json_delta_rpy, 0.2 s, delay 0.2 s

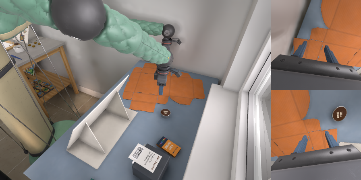R 852 -111 104, 1 5 -100, -25 -97 -5, 60. L 937 227 104, -1 -5 -100, -25 -97 5, 60. Base. Camera 696 -820 700, 0 77 -64, 100 -4 -4

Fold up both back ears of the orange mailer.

{"right": {"position": {"x": 2.6, "y": -0.2, "z": -36.5}}, "left": {"position": {"x": 2.6, "y": 1.3, "z": -36.2}, "rotation": {"roll": -0.6, "pitch": 0.1, "yaw": 0.0}}}
